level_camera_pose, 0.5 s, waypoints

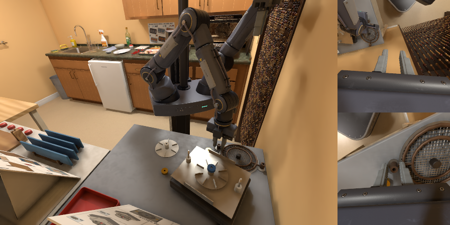R 191 516 488, 0 100 -1, 77 -1 -64, 24. L 314 86 616, 0 100 0, 64 0 77, 24. Base. Camera 539, -3 56 83, 100 6 0
R548629372500600499577499436024 L579522404500600500564500577024 B500500500

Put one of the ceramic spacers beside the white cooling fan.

R548620371500600500577500436038 L578522404
